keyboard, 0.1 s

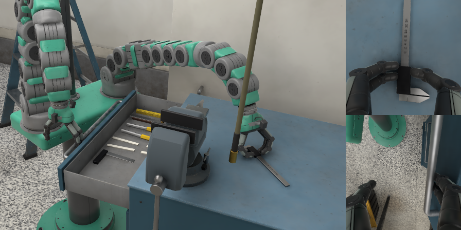R -340 861 1209, 1 100 -1, 95 -1 -33, 116, tips 0 -68 145, 12 65 147, -12 65 147. L 332 796 1091, 29 89 -35, -90 14 -41, 21, tips 0 21 129, 12 -16 131, -12 -17 130. Camera 917, 3 52 86, 100 -6 0

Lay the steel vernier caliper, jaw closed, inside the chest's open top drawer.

R> a10 f1 w4 x3 index 0 1 0 middle 0 1 0 L> r1 x15
